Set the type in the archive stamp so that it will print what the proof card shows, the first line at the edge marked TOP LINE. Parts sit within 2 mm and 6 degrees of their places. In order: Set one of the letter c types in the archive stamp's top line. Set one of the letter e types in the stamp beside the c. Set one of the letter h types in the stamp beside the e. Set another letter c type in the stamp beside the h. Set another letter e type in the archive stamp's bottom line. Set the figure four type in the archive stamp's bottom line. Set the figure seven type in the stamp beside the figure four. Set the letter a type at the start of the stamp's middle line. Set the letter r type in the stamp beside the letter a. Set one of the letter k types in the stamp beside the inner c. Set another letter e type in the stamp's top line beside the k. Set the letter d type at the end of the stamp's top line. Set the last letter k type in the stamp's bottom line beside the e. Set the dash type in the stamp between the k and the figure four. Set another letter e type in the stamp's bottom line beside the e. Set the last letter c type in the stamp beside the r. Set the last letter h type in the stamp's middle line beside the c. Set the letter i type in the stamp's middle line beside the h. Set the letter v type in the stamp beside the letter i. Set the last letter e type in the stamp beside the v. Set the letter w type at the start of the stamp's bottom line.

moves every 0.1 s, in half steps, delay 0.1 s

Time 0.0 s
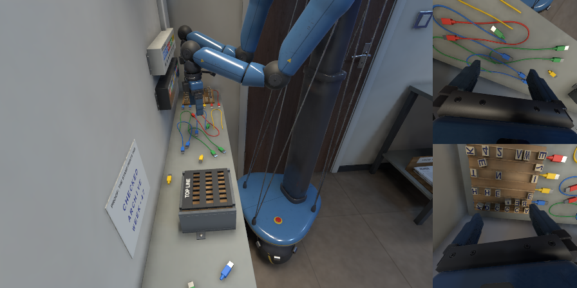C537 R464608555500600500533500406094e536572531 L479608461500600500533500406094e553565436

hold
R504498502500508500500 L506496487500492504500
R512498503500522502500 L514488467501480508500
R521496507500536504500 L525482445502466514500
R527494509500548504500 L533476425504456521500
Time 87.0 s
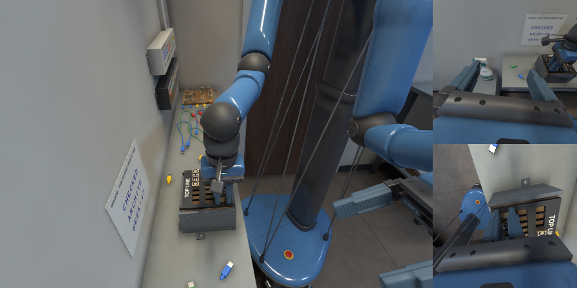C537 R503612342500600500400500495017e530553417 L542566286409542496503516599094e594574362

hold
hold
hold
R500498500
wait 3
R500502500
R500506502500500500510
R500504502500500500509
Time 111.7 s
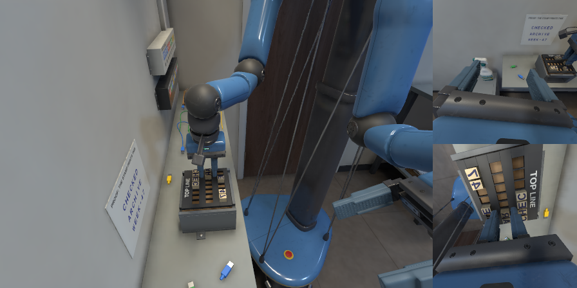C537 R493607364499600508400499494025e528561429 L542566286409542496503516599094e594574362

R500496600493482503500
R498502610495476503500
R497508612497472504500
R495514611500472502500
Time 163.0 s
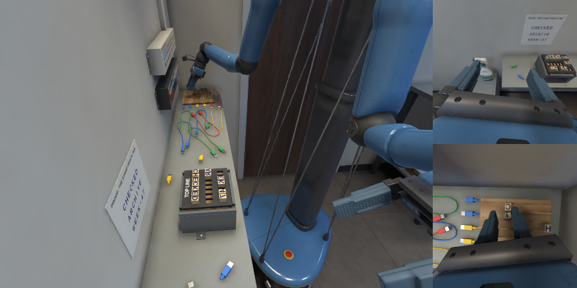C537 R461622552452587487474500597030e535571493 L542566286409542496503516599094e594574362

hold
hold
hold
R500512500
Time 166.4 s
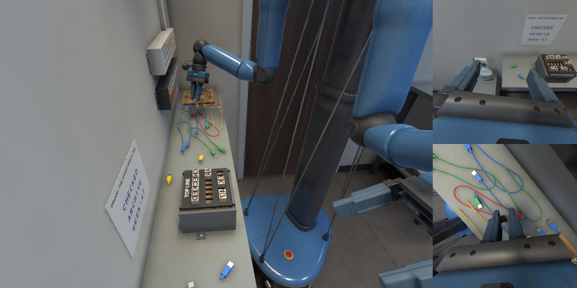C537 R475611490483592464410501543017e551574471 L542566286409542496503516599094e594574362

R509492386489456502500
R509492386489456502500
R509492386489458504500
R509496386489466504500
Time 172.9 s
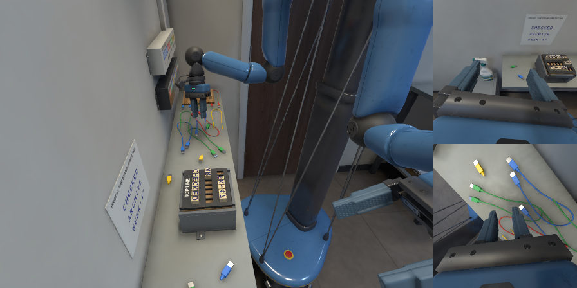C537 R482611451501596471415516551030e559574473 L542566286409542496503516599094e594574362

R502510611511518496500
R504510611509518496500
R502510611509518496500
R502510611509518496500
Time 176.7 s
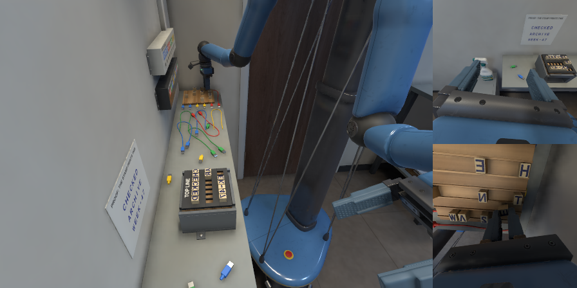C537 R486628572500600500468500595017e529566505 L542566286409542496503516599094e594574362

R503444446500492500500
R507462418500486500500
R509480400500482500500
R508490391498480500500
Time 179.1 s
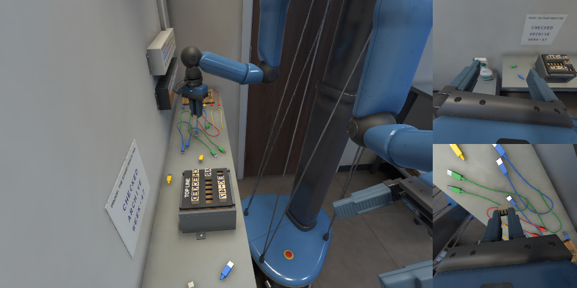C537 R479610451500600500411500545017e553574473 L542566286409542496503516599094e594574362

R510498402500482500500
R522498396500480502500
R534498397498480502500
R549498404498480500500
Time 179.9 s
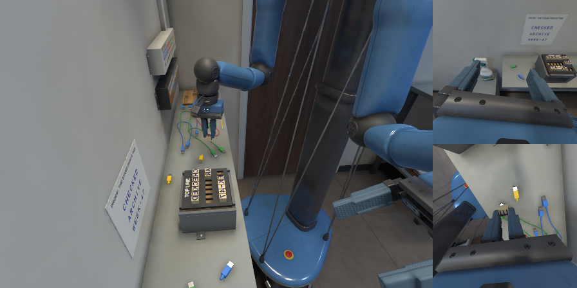C537 R495609409498600499402498517017e546574468 L542566286409542496503516599094e594574362

R523480397496480501500
R514478395498482500500
R509480396500482498500
R508490402500484498500
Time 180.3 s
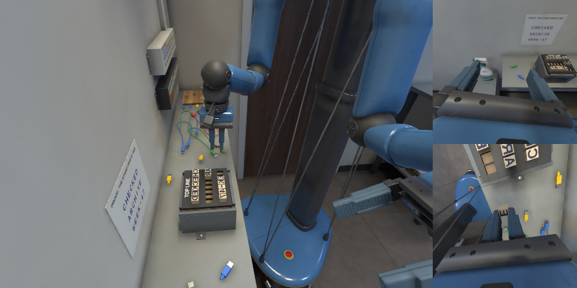C537 R500605387498600498400498503017e540572456 L542566286409542496503516599094e594574362

R507498409500488498500
R506504432500492498500
R505506454502498498500
R503504478
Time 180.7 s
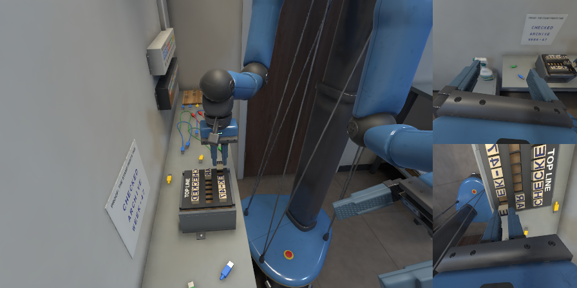C537 R501605369500600499400500495017e534567440 L542566286409542496503516599094e594574362

R499500494500500500500
hold
R500500502
hold
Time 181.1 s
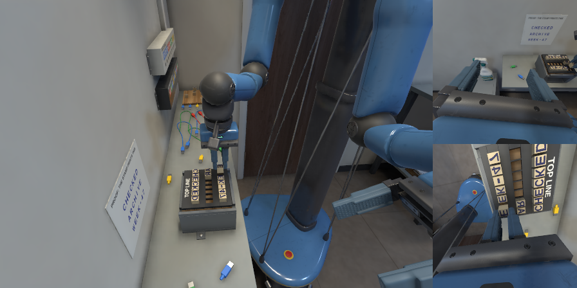C537 R501605367500600500400500495017e534566438 L542566286409542496503516599094e594574362

hold
R500512500
R500524500
R500522500
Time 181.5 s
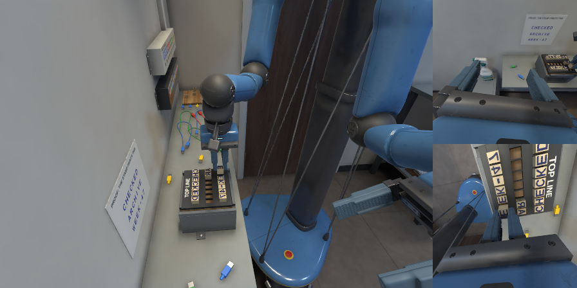C537 R501607367500600500400500495017e534566438 L542566286409542496503516599094e594574362

R500516500
R500512500
R500510502
R500506502
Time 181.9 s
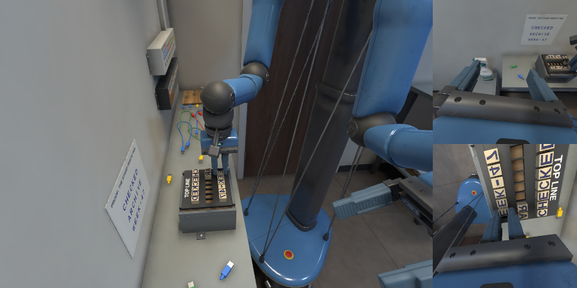C537 R501611367500600500400500495017e534566438 L542566286409542496503516599094e594574362

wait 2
R500500500
hold
R500504500
R500506500500500500510
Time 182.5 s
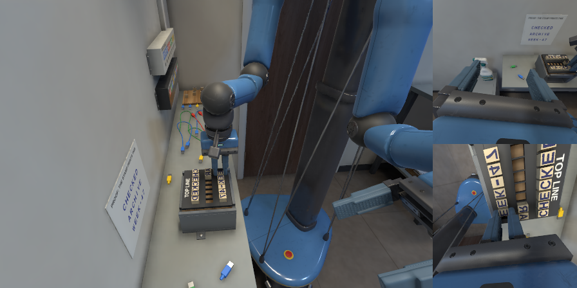C537 R501612367500600500400500495017e534567439 L542566286409542496503516599094e594574362

R500504500500500500508
hold
hold
hold
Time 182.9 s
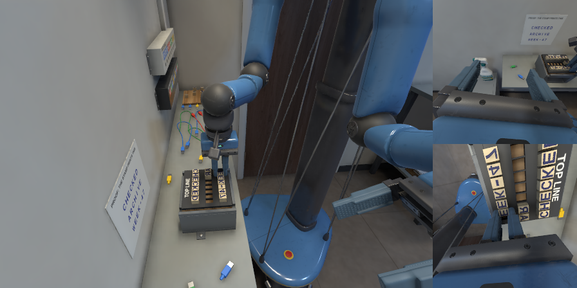C537 R501612367500600500400500495017e534567439 L542566286409542496503516599094e594574362

hold
R500496500
R500478502
R498462508500498500505
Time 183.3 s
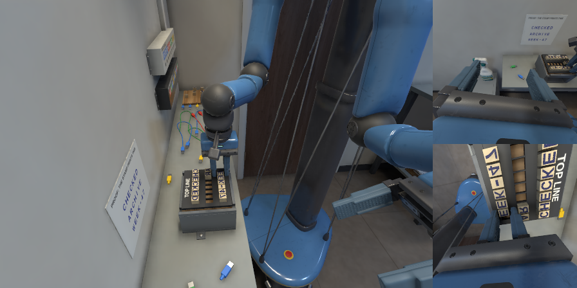C537 R501612367500600500400500495025e534567439 L542566286409542496503516599094e594574362

R490468537500492500500
R483482570500482500500
R477494593500466500500
R475504601500454502500
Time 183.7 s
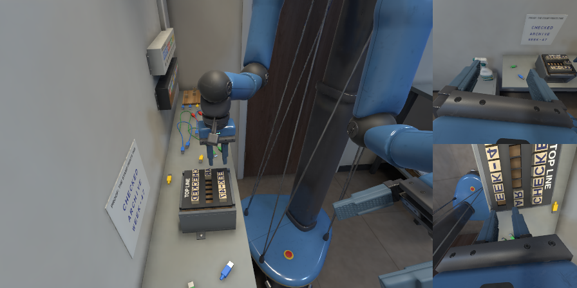C537 R499606375500600500401500488030e535569444 L542566286409542496503516599094e594574362

R475510603500448502500
R475514603500448500500
R471514600502448500500
R468510597502448500500
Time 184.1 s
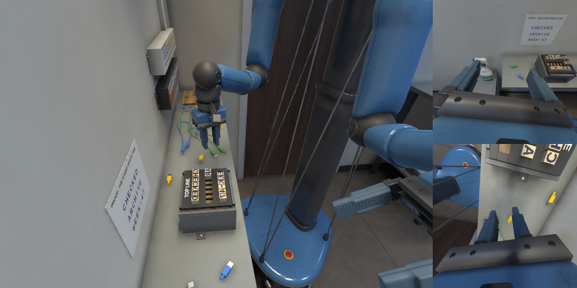C537 R494608398500600498412499452030e540573459 L542566286409542496503516599094e594574362

R463508599502448500500
R461508598502448500500
R463506599502448500500
R465504601502448500500
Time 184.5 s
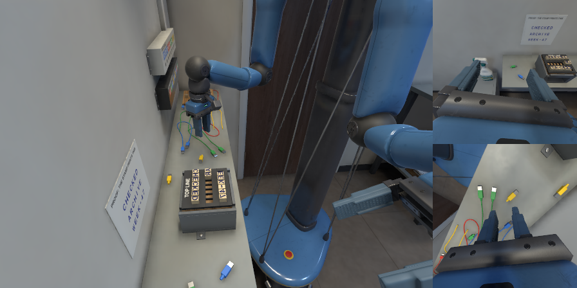C537 R486610420500600499438499422030e545574469 L542566286409542496503516599094e594574362

R469506602502448500500
R475508603502446500500
R482508605502446500500
R488508606502448502500
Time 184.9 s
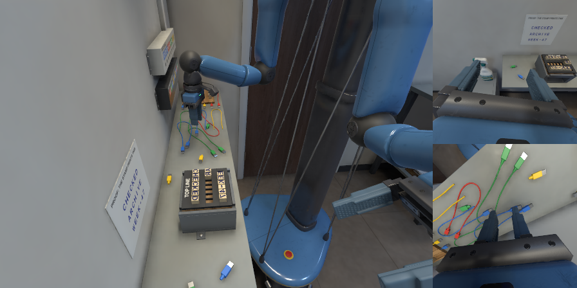C537 R479611442501600499474499404030e550574472 L542566286409542496503516599094e594574362

R490508606502448502500
R493510605504448501500
R493510605504448501500
R494510607502448500500
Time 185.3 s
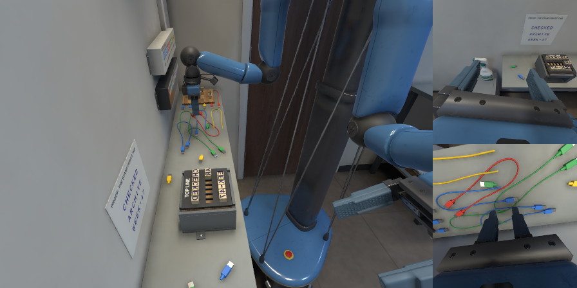C537 R477613465500600499514499401030e554574472 L542566286409542496503516599094e594574362

R494510607502448500500
R492510607502448500500
R492510607502448500500
R492510609502448500500
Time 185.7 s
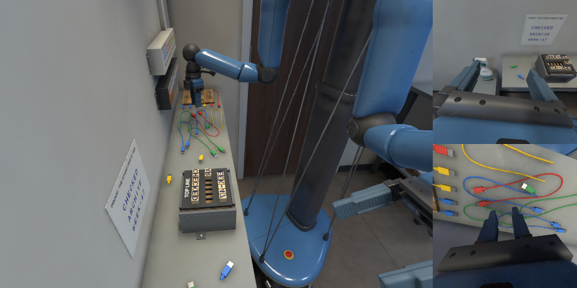C537 R476615489500600499551499414030e552574471 L542566286409542496503516599094e594574362

R492508609502448500500
R492508607502448500500
R492510607502448500500
R492510609502448500500
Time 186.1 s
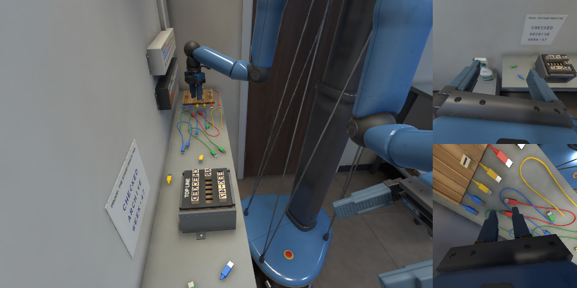C537 R475617512500600499581500441030e544574475 L542566286409542496503516599094e594574362

R492508609502448500500
R490508606502448500500
R475508601502448500500
R457506589502450500500
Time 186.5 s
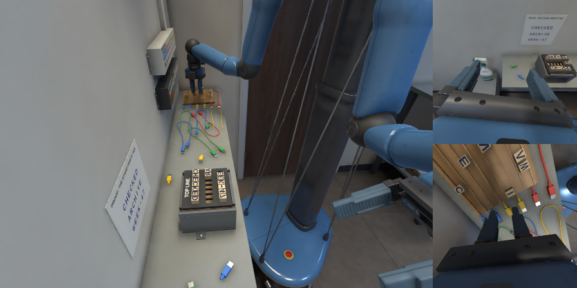C537 R474619535500600499597500477030e534572485 L542566286409542496503516599094e594574362

R434508562502464500500
R421512537502478500500
R437522518
R464530507502498500500
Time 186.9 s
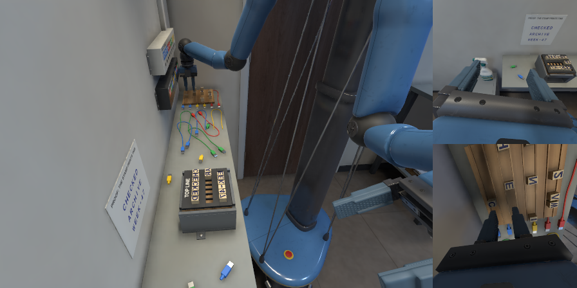C537 R461622550500600499600500505030e521566497 L542566286409542496503516599094e594574362

R485520501
R496504499
hold
R500500500
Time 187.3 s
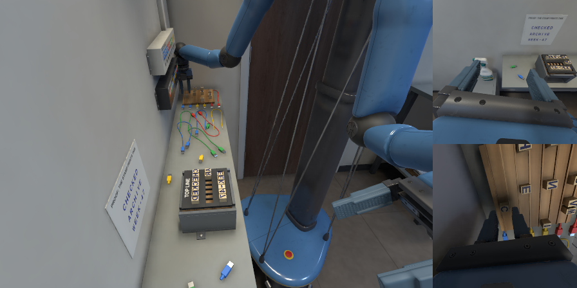C537 R456626551500600500600500506030e517564499 L542566286409542496503516599094e594574362

R500502500
R500514500
R500524500
R500522502
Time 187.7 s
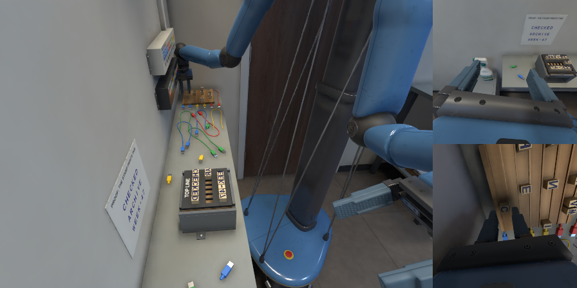C537 R456627550500600500600500506030e517564499 L542566286409542496503516599094e594574362

R500516500500500500483
R500510500
R500504500
hold
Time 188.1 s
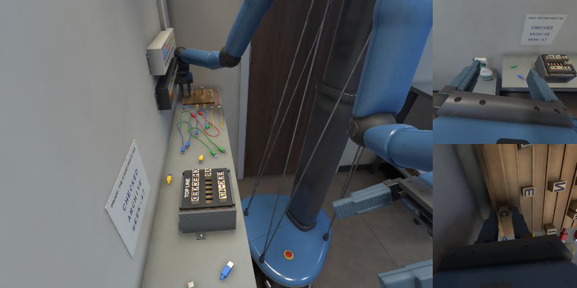C537 R456631550500600500600500506029e517564500 L542566286409542496503516599094e594574362

R500500500
hold
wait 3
R500478500
R504454499
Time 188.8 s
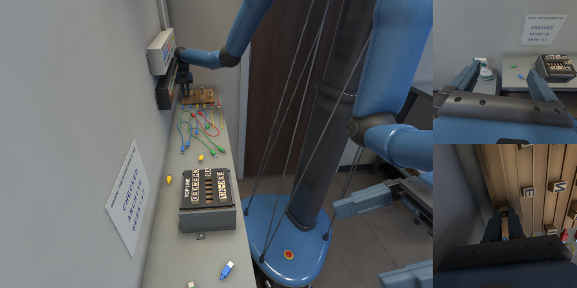C537 R456631551500600500600500506017e517564500 L542566286409542496503516599094e594574362

R528444494
R556448485
R574466466
R577484444
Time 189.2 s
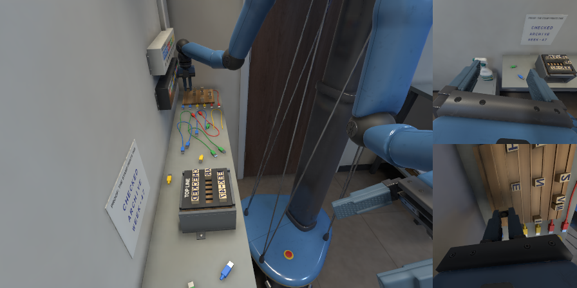C537 R462621549500600500600500506017e522567496 L542566286409542496503516599094e594574362

R554492419
R523492399
R509492389
R507492389
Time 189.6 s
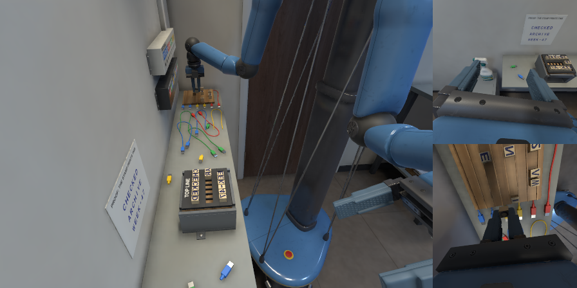C537 R474617532500600501600500506017e535573483 L542566286409542496503516599094e594574362

R507490389
R507490389
R507490389
R507492389
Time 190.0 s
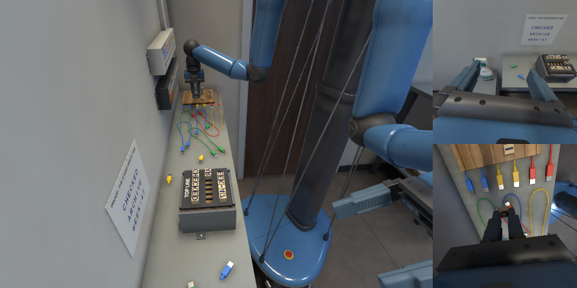C537 R475615508500600501600500506017e545574474 L542566286409542496503516599094e594574362

R504492391
R505490389
R505490389
R507492389
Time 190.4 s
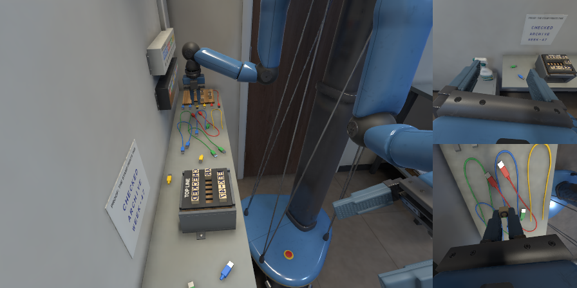C537 R476613484500600501600500506017e553574472 L542566286409542496503516599094e594574362

R506492391
R505490389
R505490389
R505494389
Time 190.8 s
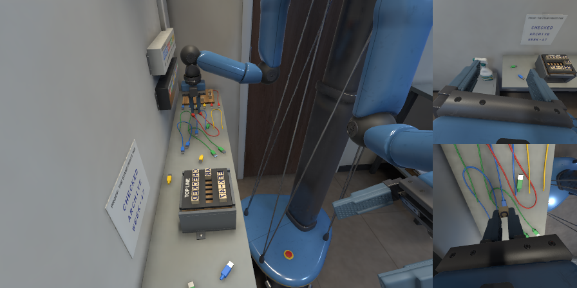C537 R478611460500600501600500506017e553574473 L542566286409542496503516599094e594574362

R505496389498502500500
R507496387
R511496388
R513496388
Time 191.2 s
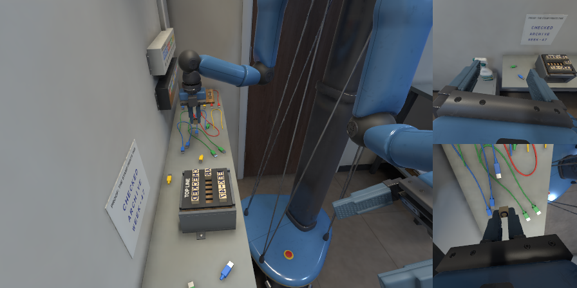C537 R479610435500600501600500505017e547574471 L542566286409542496503516599094e594574362

R515494389
R519492390498500502500
R519488390
R518484391
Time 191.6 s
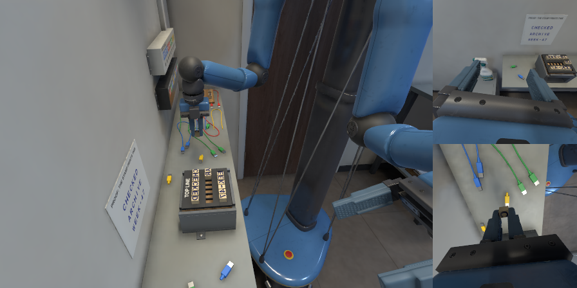C537 R483608411499600500600501505017e539573463 L542566286409542496503516599094e594574362

R521482390
R521484390
R520488392498500498500
R520494392
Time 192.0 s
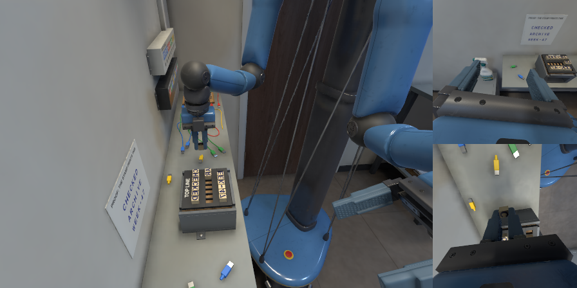C537 R487605387499600500600501505017e533570449 L542566286409542496503516599094e594574362

R519498400
R517502410500500500500
R515506429
R510506451
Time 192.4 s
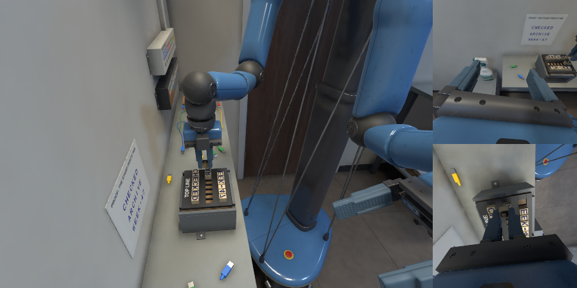C537 R491605365500600501600500505017e529563433 L542566286409542496503516599094e594574362

R503504476
hold
hold
hold
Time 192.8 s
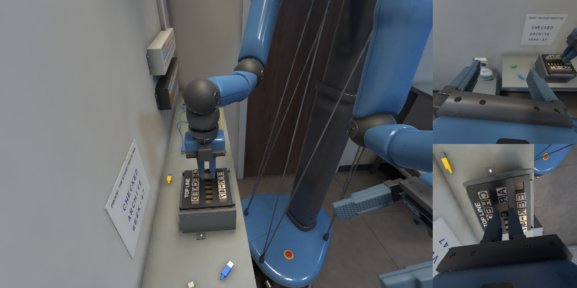C537 R493606358500600500600500505017e528560429 L542566286409542496503516599094e594574362

hold
R500512500
R502524500
R502522500
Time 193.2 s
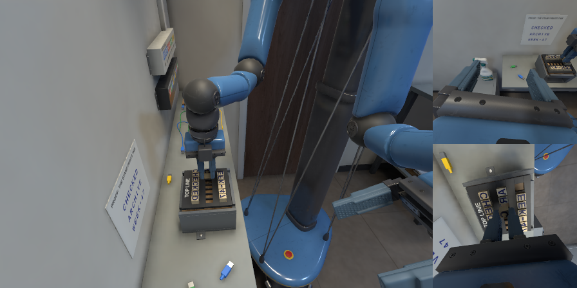C537 R493607358500600500600500505017e528560429 L542566286409542496503516599094e594574362

R500516500
R500512500
R500510500
R500506500
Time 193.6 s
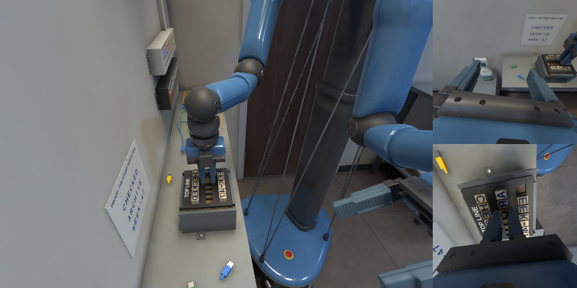C537 R493611358500600500600500505017e528561429 L542566286409542496503516599094e594574362

hold
hold
R500502500
R500506500500500500510
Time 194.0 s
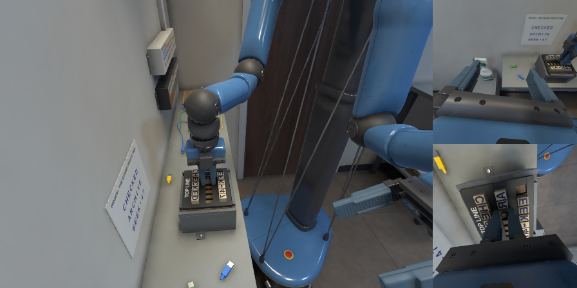C537 R493612358500600500600500505017e528561429 L542566286409542496503516599094e594574362

R500504502500500500508
hold
hold
R500500500
